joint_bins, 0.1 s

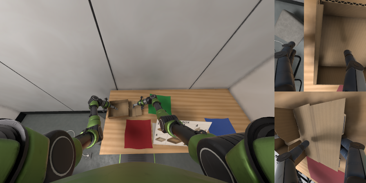R joints -7 22 40 71 -78 65, 527 4 35, -4 46 -88, 7 -88 -47, 59, tips 0 -39 145, 12 38 146, -12 38 146. L joints 22 14 62 44 -93 68, 504 293 38, 0 -12 -99, 7 -99 12, 126, tips 0 75 146, 12 -74 146, -12 -74 147. Torso joints 765. Base. Camera 107 1 979, 56 0 -83, -1 -100 0

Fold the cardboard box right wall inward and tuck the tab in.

128 128 128 128 128 128 121 128 128 128 128 128 128 128 128 128 126 127 131 125 129 130 255 128 128 128 128 128 128 128 128 128 128 128 128 128
